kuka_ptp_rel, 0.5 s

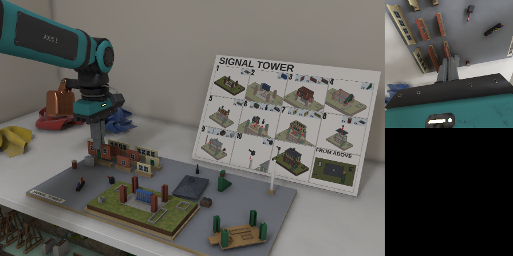R joints 0 5 103 0 71 -81, 699 -1 67, 0 0 -100, -99 16 0, 2. Camera -62 -475 450, 89 27 -36, 29 -96 2

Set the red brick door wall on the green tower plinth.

PTP_REL {A1 6.27, A2 -5.64, A3 2.18, A4 1.23, A5 3.31, A6 -6.63}
GRIP(0.0)
